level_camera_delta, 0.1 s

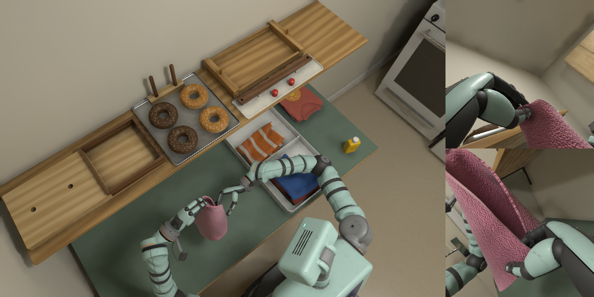R -1 1215 350, -23 24 -94, -97 0 24, 13, tips 12 26 105, 18 52 105, 4 52 106. L -67 1028 319, 70 31 65, -19 95 -25, 0, tips 14 -34 103, 17 -47 105, 4 -47 105. Base. Camera 1473, -1 89 45, 100 1 0

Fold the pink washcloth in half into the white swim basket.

R499502507500499500499t500500500i500500500m500500500 L500500500t501486494i499512495m500505498 B500500500
